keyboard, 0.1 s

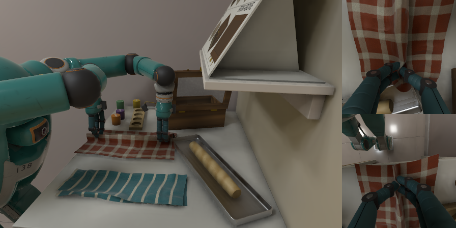R -279 414 827, 0 100 1, 12 -1 99, 0, tips 0 -8 146, 12 3 148, -12 3 148. L -20 414 796, -1 100 -2, 12 2 99, 0, tips 0 9 147, 12 -4 148, -12 -4 147. Base. Camera 1269, 1 37 93, 100 -2 0

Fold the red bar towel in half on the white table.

R> d1 r15 i1 L> d1 r14 i1
